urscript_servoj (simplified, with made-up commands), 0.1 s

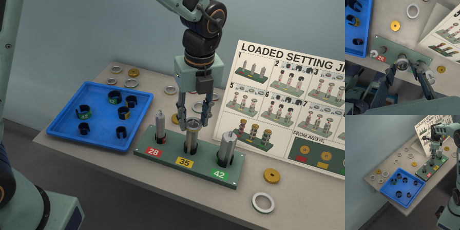R joints 43 20 4 110 -2 49 -67, 374 -289 145, 1 -1 -100, 48 -88 1, 46. Torso joints 347. Base. Camera -133 -333 653, 70 14 -70, 22 -98 2
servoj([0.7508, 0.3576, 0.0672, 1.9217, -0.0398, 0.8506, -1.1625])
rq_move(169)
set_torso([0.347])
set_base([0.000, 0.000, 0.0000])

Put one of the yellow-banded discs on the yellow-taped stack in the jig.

servoj([0.7486, 0.3849, 0.0652, 1.9364, -0.0426, 0.8091, -1.1594])
rq_move(186)
